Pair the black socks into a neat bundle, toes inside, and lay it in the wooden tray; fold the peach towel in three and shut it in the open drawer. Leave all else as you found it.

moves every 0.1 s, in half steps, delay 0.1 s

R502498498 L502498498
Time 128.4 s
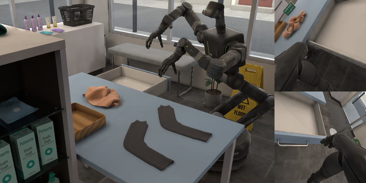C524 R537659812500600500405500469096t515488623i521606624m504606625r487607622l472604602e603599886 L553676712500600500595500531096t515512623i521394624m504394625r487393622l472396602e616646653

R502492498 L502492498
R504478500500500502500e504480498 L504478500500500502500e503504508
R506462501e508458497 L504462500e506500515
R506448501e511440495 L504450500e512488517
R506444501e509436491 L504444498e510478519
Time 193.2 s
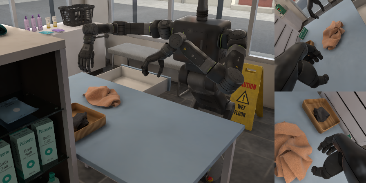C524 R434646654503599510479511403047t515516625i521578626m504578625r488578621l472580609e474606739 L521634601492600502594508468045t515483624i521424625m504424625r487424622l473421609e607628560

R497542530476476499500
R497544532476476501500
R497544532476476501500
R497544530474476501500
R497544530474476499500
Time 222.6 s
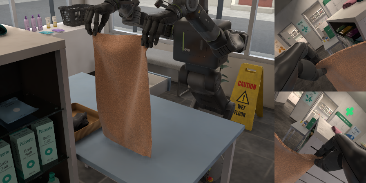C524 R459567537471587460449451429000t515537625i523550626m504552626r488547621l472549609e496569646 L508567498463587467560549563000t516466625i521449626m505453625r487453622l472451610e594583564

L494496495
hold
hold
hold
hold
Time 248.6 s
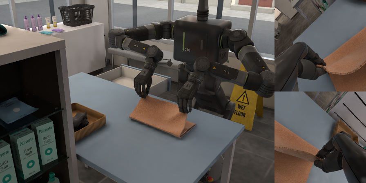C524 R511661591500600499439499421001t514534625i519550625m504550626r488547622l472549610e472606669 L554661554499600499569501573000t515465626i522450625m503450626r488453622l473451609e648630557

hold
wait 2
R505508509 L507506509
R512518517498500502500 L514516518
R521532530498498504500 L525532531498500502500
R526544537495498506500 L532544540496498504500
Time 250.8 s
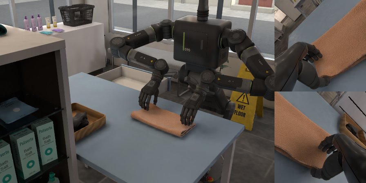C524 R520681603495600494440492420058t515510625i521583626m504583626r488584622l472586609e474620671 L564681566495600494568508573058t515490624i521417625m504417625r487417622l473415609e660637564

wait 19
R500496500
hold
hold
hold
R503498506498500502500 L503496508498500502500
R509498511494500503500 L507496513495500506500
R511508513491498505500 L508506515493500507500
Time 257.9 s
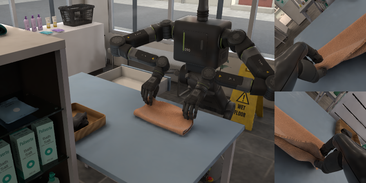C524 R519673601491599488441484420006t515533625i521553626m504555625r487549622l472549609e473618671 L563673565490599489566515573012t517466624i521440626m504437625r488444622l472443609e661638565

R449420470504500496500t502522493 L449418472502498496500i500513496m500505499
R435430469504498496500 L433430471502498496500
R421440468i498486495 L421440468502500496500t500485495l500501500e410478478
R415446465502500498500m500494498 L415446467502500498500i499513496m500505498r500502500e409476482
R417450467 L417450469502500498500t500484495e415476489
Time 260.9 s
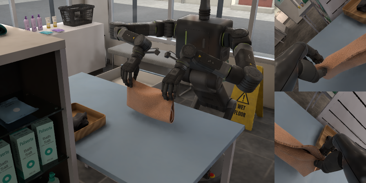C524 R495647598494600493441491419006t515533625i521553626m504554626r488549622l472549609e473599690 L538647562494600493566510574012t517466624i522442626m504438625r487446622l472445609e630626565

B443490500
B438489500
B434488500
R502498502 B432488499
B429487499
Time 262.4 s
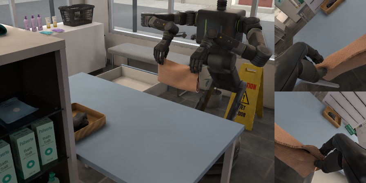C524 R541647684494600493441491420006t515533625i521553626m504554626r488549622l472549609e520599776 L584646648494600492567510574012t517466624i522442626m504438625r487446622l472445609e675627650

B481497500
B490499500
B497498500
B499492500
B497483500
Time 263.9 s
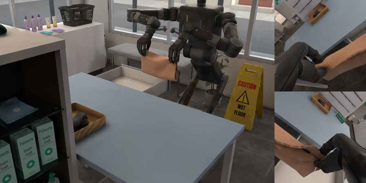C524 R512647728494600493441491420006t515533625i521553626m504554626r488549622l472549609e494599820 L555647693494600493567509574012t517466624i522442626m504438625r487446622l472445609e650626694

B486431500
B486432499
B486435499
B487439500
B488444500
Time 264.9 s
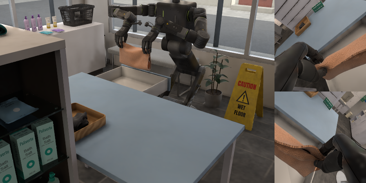C524 R473647775495600493441491420006t515533625i521553626m504554626r488549622l472549609e455599868 L516647740494600492567510574012t517466624i522442626m504438625r487446622l472445609e610627742

B497488500
hold
hold
hold
hold
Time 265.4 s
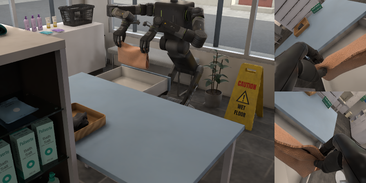C524 R471647778494600493441491420006t515533625i521553626m504554626r488549622l472549609e451599872 L514647743494600493567509574012t517466624i522442626m504438625r487446622l472445609e607627747

hold
hold
hold
hold
R495504487 L495504487
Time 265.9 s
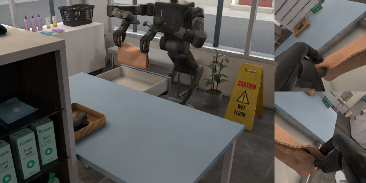C524 R471647779494600493441491420006t515533625i521553626m504554626r488549622l472549609e451599873 L514647743494600493567510574012t517466624i522442626m504438625r487446622l472445609e606626747

R485510472 L485510472
R469520448502500498500 L471520451502500498500
R459528429 L459528431
R453534415502500498500e523516438 L453534417502500498500
R449538410e529516431 L449538410502500498500
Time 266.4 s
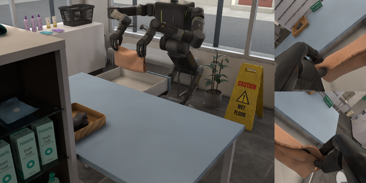C524 R464652767496600494441493420006t515533625i521553626m504554626r488549622l472549609e453601866 L507652731495600494567508574012t517466624i522442626m504438625r487446622l472445609e603627748

R451542412500498500500 L453542415
R454548421500498500500 L454548421502500500500
R461564435500500500500 L460566437
R465580450 L467580450
R475592467 L477594467
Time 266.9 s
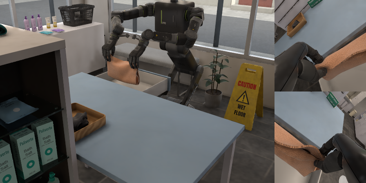C524 R453666746497600496441495419006t515533625i521553626m504554625r488548622l472549609e462608849 L496666712497600497567504574012t517466624i522442626m504438625r487446622l472445609e591627751

R486596482e533550469 L486596482
R505588509e515542494 L505588509e501534514
R527578533e496536520 L527578533
R546566557 L548566555
R557558568 L557558568
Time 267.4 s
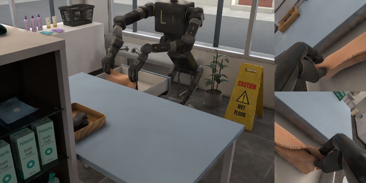C524 R453688747497600496441495419006t515533625i521553626m504554625r488548622l472549609e467619845 L496689712497600496567505574012t517466624i522442626m504438625r487446622l472445609e589635755

R557558568 L557558568
R552560562 L552562562
R539562548e497532526 L541562549
R532564542 L534562540
R525554531 L525554531
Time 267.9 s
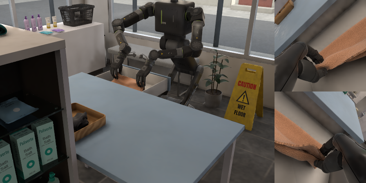C524 R465704762496600495441494419006t515533625i521553626m504554625r488549622l472549609e463628856 L509704727496600496567506574012t517466624i522442626m504438625r487446622l472445609e605647758

R520540522t502522493i499486495m500495498 L520542522
R511522513t501512496i500496499m500503500r499508501l497508502 L511522513t499493497i499504498m500499499r500494501l499493502
R507510509t500492499i501516501m500515500r499519501l497523503 L505510507t498511500i499487500m500487500r500485501l499482502e500500498
Rt500478499i500528499m500527500r499533499l501532500 Lt498522500i499480499m500482500r500475500l501474500
R500500502t500475499i500529498r500528499l502524499 Lt498523500i499476499m500485500r501480499l501478499
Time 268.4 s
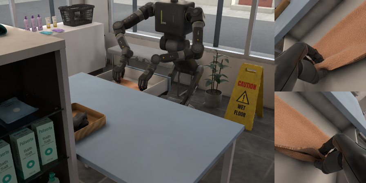C524 R469712766496600495441494419017t515530625i521560627m504563626r487561623l469565612e464633858 L512712731496600496567506574025t516472624i521435626m504430625r487436623l471433611e608651760

Ri500517498m500514500r501516499 Lt499517500m500488500l501485498
Rt500494499i500507499m500507499r501506499l501508498 Lt500506500i500493500m500494500r500492499
Rt500499500
Rm500502500 L502498502t500499500
Lr500499500
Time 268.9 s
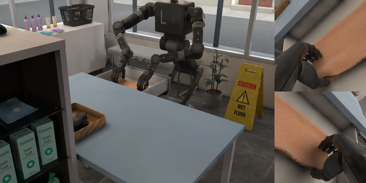C524 R469712766496600496441494419061t515509624i521584625m504584625r487584621l472587609e464634858 L512712731496600496567505574061t515491624i521415626m504416625r487416622l472413609e608651760

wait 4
R505496507 L505494507
R511492511500500498500 L509490513
R516478520 L514476520500500498500
R518460522502500498500e482476514 L518460524502500498500
R516434522504500496500e476460514 L518434522504500496500
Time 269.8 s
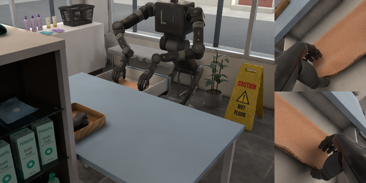C524 R471710768497600496441495419061t515509624i521584625m504585625r487585621l472587609e463633860 L513710733497600496567505574061t515491624i521416626m504416625r487415622l472413609e610651760

R512416519507500495500e475450511 L516416518505500494500
R510402521509500493500e474442513 L517400512507500493500
R506398523511498491500 L521396508511500489500
R501402528515500490500 L528402505513500487500
R499412530515500488500 L530412503514500485500
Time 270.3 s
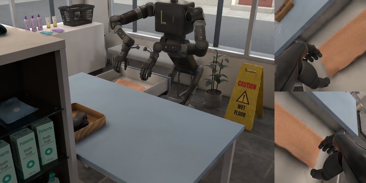C524 R473690774502600501441502419061t515509624i521584625m504585625r487585621l472587609e457621864 L518690737501600502567498574061t515491624i521416626m504415625r487415622l472413609e614643754

R497432526513500489500 L526432503511500489500
R498454518509500493500 L516454502509500493500
R501476510 L510476501
hold
R500498502502498500500
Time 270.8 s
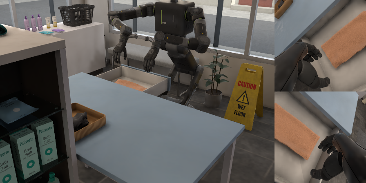C524 R473675779509599511441514420061t515509624i521584625m504585625r487585621l472587609e453612867 L524675738509599510566486574061t515491624i521416626m504415625r487415622l472413609e614637751

hold
R500498502500500500500
hold
B501500500
B508500500
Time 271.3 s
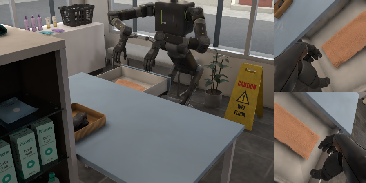C524 R473675779509599511442514420061t515509624i521584625m504585625r487585621l472587609e453612867 L524675738509599510566486574061t515491624i521416626m504415625r487415622l472413609e614636751

L500498502 B521500500
B531500500
B531500500
B521500500
hold
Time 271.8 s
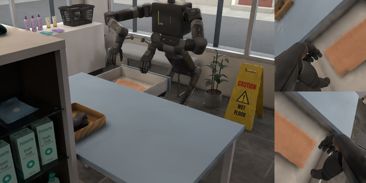C524 R465676769509599512442515420061t515509624i521584625m504585625r487585621l472587609e447612859 L516676728509599511566486574061t515491624i521416626m504415625r487415622l472413609e607637743

hold
hold
hold
hold
hold
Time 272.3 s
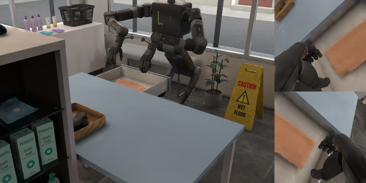C524 R466675770508599511442514420061t515509624i521584625m504585625r487585621l472587609e446612858 L516675729509599510566487574061t515491624i521416626m504415625r487415622l472413609e607636741

hold
L504496504500500500500
hold
hold
R511500513500502500500t500504500i500497500m500497500r500497500l500496500 L514492505500502500500
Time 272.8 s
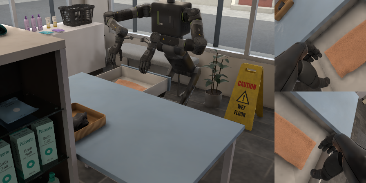C524 R465675770509599511442514420061t515509624i521584625m504585625r487585621l472587609e446612858 L516675729509599510566486574061t515491624i521416626m504415625r487415622l472413609e606636741

R525504529500506500500t500509500i500491500m500492500r500492500l500491500 L527484509500504502500
R547508551500510500500t500513500i500488500m500488500r500488500l500487500 L553472516498508502500
R563510569500514500500t500511500i500489500m500488500r500488500l500489500 L572462524498512502500
R574512582500516500500t500502500i500499500m500499500r500494500l500496500e498514520 L585456529498514502500
R575514586500518500500t501507498i500496499m500498499r500497500l500498500e500518516 L587454529498514502500
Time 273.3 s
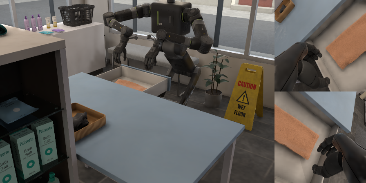C524 R475677781510599510436514425035t515522624i521571625m504572626r487572621l472573609e445615861 L527669732509599508571488569061t515491624i521416626m504415625r487415622l472413609e616635740

R577514589502518500500t500502500i500498500m500497500e503522508 L590454528498516502500
R577516587502518500500t500502500i500498500m500498500e506528503 L588454527500516502500
R574526582502516500500t500507499i500496499m500497499e511536495 L578460524500514502500
R568540578500514500500t500499500i500501500m500499500e515546496 L562466521500510502500
R555562566500508502500t500504500i500498500m500498500e518556498 L539480514500506500500
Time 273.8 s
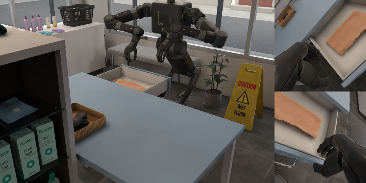C524 R494682803510599509425514436027t515527623i521568624m504570625r487570621l472572609e446621864 L548659739507600505579491560061t515491624i521416626m504415625r487415622l472413609e640625743

R545580553498502504500t500497501i500501501m500500501e522562500 L519486508500504500500
R528594535493498509500t500502500e524562503
R516594522491496513500t500497500e526558503
R507576511491496513500e522544500
R504550504491496509500
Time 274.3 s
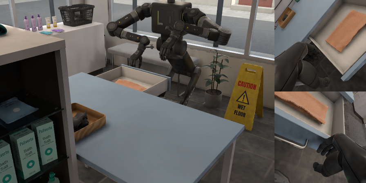C524 R502704813503600503424505436029t515526624i521569625m504569626r487570621l472572609e451636864 L552656740507600505581491558061t515491624i521416626m504415625r487415622l472413609e646621744

R502524500
R500508502498500502500
hold
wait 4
R496498500
hold
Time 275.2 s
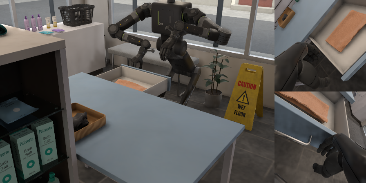C524 R502708813500600500424500435030t515524624i521569625m504569626r487570621l472572609e453640864 L552657740507600505581491558061t515491624i521416626m504415625r487415622l472413609e646621744

hold
hold
R494500495498496502500
R489500489498494504500
R480500478493490507500
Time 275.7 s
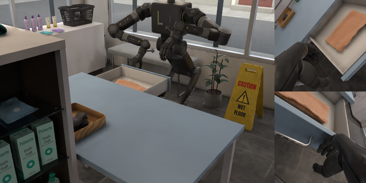C524 R501709812499600499425499433030t515524624i521569625m504568625r487570621l472572609e453639865 L552657740507600505581491558061t515491624i521416626m504415625r487415622l472413609e646621744

R471498467491486509500m500502500
R461498454489486511500e488478495
R454498445489488511500m500504500e489476491
R446498436487490511500e491478489
R443496432487492513500e493480489
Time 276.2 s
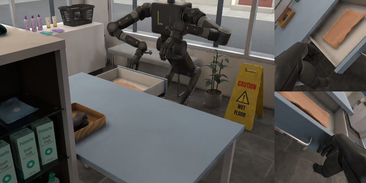C524 R494709803492599492432489428029t515524624i521569625m504567625r487570621l472572609e451636864 L552657741507600505581491558061t515491624i521416626m504415625r487415622l472413609e646622744

R441496429485494512500m500505500e497484488
R441496429485494512500e497486488
R441498431487494511500e499490488
R441498431487494511500m500504501e501492486
R441498431487494511500e504494484
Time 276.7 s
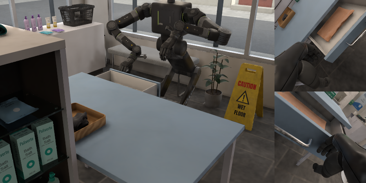C524 R480709785483596480438474426030t515524624i521569625m504569625r487570621l472572609e451632861 L552657740507600505581491558061t515491624i521416626m504415625r487415622l472413609e646622744

R443498434487494513500e504498480
R442498436485494512500e506500481
R442500436485494510500e508502479
R444498438487496511500e512504477
R448498442489496511500e515508475
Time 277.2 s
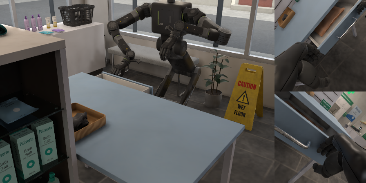C524 R465709767475591467445459427031t515524624i521569625m504570625r487570621l472572609e452632856 L552656740507600505581491558061t515491624i521416626m504415625r487415622l472413609e646621744

R454498445489498509500m501502501e515510475
R457500449489500507500e517512476
R461500454489500507500m500504501e519512476
R462498458491500507500e519510476
R466498462491500505500e516510478
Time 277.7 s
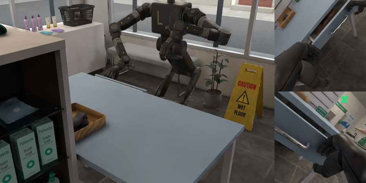C524 R452709751469585457450447431030t515524624i521569625m505568625r487570621l472572609e457634849 L552656740507600505581491558061t515491624i521416626m504415625r487415622l472413609e646621744

R469498467494500503500m500505501e516508478
R473498471496500504500
R475496473m500505501
R478498478498500502500
R482498482m499505501
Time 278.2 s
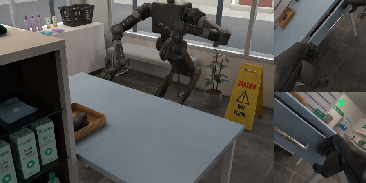C524 R445709743466582454452443434030t515524624i521569625m505568625r487570621l472572609e461636844 L552657740507600505581491558061t515491624i521416626m504415625r487415622l472413609e646621744

R486498484
R486498484m499505501
R485498486
R485496488
R489496491
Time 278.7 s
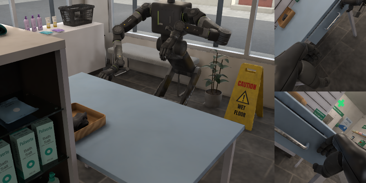C524 R442709738466582454452442434031t515524624i521569625m504570625r487570621l472572609e464638841 L552657740507600505581491558061t515491624i521416626m504415625r487415622l472413609e646621744

R493496493m500504501
R496498498m500503501
hold
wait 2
R498498500m500502501
R496498498
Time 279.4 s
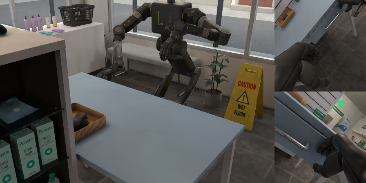C524 R440709737466582454452442434031t515524624i521569625m504570626r487570621l472572609e465638839 L552657740507600505581491558061t515491624i521416626m504415625r487415622l472413609e646621744

R496498498
R496498498 L500498502
R496498498
R496498498
R496498498m499502500
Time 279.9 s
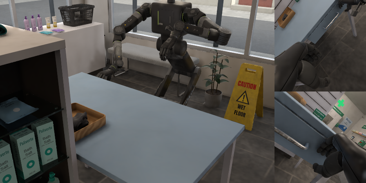C524 R439709736466582454452442434030t515524624i521569625m504570626r487570621l472572609e466638839 L552657740507600505581491558061t515491624i521416626m504415625r487415622l472413609e646621744

R496498498
R496498498
R496498498m500503500
R494498497
hold
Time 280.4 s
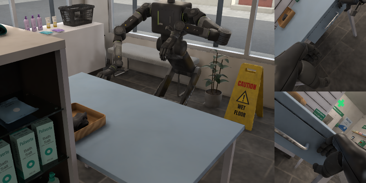C524 R439709735466582454452442434030t515524624i521569625m504568625r487570621l472572609e467638838 L552657740507600505581491558061t515491624i521416626m504415625r487415622l472413609e646621744

R494500497
R494500495
R500500502m500507502
Rm500508503
Rm500508503
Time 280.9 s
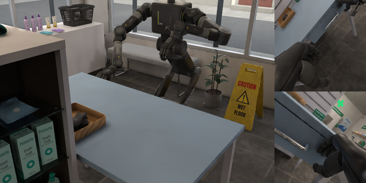C524 R439709735466581453452442434029t515524624i521569625m504567625r487570621l472572609e467639837 L552657740507600505581491558061t515491624i521416626m504415625r487415622l472413609e646621744

Rm500507502
Rm500507502
hold
Rm500507501
R505496509m500507501
R514494520
R530490537m500505501
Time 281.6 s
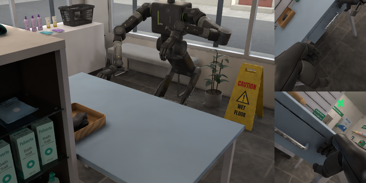C524 R439709735466582453452442434031t515524624i521569625m504571626r487570621l472572609e466638838 L552657740507600505581491558061t515491624i521416626m504415625r487415622l472413609e646621744

R544486555m500497499
R555476568502498496500m500495499e454476551
R559468571507498495500m500495499e455466549
R557458570513496491500e455456548
R555452568517494488500t500497501i500504500m500502500r500503500l501503500e457450546
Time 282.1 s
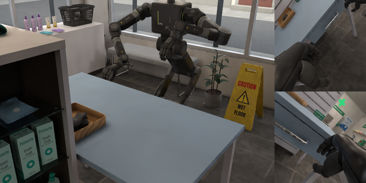C524 R451703750468584456451445432031t515524624i521569625m504570626r487570621l472572609e456634849 L552657740507600505581491558061t515491624i521416626m504415625r487415622l472413609e646621745

R550448562520494486500t500491501i500509500m500508500r500509500l501508500e462446538
R544452555520494486500t500486500i500514500m500514500r500512500l500513500e469448531
R534462542515496488500i500511500r500511500e477456524
R523472531511496491500l500506500
R514486518507498495500
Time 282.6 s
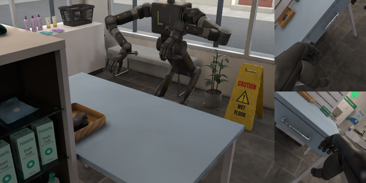C524 R462692764479592467449461423058t515511624i521583625m504583626r487583622l472585609e448622858 L552657740507600505581491558061t515491624i521416626m504415625r487415622l472413609e646622744

hold
hold
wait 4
R502496502
hold
hold
